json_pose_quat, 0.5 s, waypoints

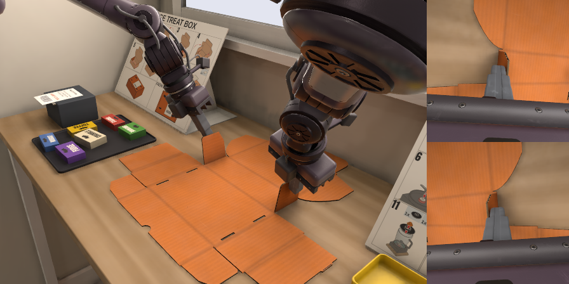R 534 -176 63, 35 28 -89, -1 -95 -31, 0. L 537 92 64, 34 -29 -89, -1 -95 31, 0. Base. Camera 38 -542 471, 56 69 -47, 78 -63 0
{"right": {"position": [0.534, -0.176, 0.063], "rotation": [0.152, -0.972, 0.032, -0.174], "gripper": 0.000}, "left": {"position": [0.537, 0.092, 0.064], "rotation": [0.155, 0.973, 0.023, 0.171], "gripper": 0.000}, "base": [0.000, 0.000, 0.000]}

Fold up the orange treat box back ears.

{"right": {"position": [0.535, -0.127, 0.043]}, "left": {"position": [0.536, 0.042, 0.044]}}
